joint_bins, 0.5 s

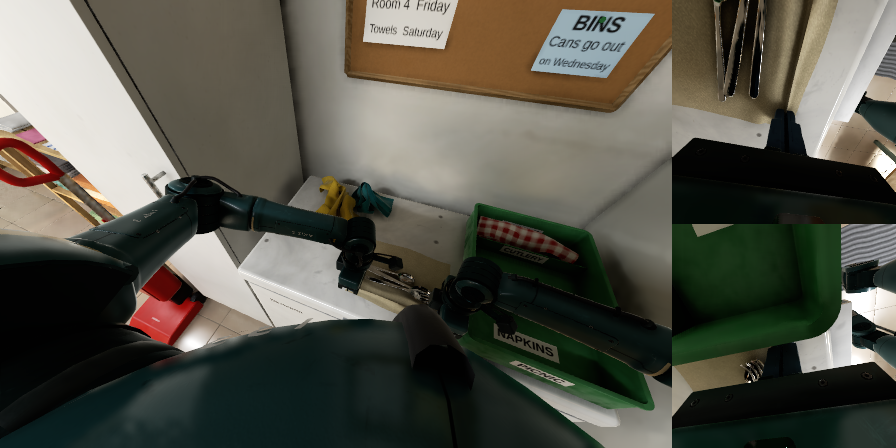R joints 54 42 -88 111 56 -80 -12, 358 -150 14, 1 -1 -100, -99 10 -1, 2. L joints 62 26 -95 99 -117 77 -19, 383 65 13, -1 -1 -100, -100 10 1, 2. Torso joints 506. Base. Camera 102 24 581, 62 20 -75, 31 -95 0

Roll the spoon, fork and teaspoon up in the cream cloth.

137 127 137 121 157 116 115 0 136 124 136 118 154 142 115 12 128 128 128 128
